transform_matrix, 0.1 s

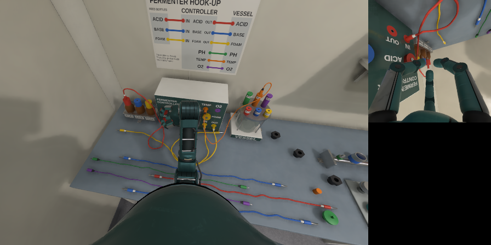R 541 89 171, 37 69 -62, -47 72 52, 21, tips 0 -19 152, 16 9 152, -16 10 153. Base. Camera 105 -1 695, 61 -1 -79, -1 -100 0
matrix: -0.802 -0.469 0.370 0.541 -0.100 0.715 0.691 0.089 -0.589 0.518 -0.621 0.171; gripper: 0.021; thumb: 0.000 -0.019 0.152; index: 0.016 0.009 0.152; middle: -0.016 0.010 0.153
base: 0.000 0.000 0.000

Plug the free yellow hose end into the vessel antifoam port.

matrix: -0.767 -0.548 0.333 0.537 -0.251 0.735 0.629 0.086 -0.590 0.399 -0.702 0.168; gripper: 0.022; index: 0.017 0.010 0.152; middle: -0.017 0.010 0.152
